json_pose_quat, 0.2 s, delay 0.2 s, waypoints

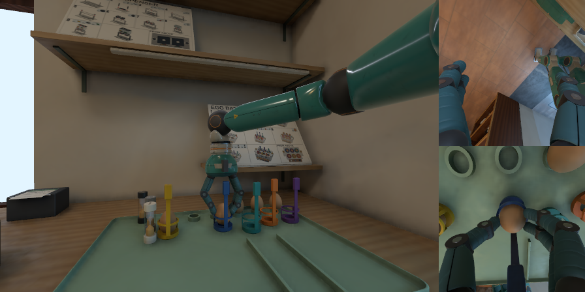R 509 -431 60, -5 2 -100, -54 -84 1, 32, tips 0 -25 146, 12 24 147, -12 24 147. L 246 470 242, 0 0 -100, 0 -100 0, 126, tips 0 75 145, 12 -74 147, -12 -74 147. Base. Head -46 0. Camera 167 -65 231, 70 -72 0, -72 -70 0
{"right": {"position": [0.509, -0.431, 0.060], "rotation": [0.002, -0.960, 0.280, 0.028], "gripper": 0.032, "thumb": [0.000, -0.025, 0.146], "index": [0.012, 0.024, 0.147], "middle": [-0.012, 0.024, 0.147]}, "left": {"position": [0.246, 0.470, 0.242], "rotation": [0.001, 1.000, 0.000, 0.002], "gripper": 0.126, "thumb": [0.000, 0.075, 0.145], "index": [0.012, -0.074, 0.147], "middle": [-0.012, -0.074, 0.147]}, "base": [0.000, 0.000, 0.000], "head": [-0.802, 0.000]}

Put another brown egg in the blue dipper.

{"right": {"position": [0.509, -0.431, 0.061], "gripper": 0.042, "thumb": [0.000, -0.029, 0.146], "index": [0.012, 0.028, 0.147], "middle": [-0.012, 0.028, 0.147]}, "left": {"rotation": [0.000, 1.000, 0.000, 0.000]}, "base": [0.000, 0.001, 0.000]}
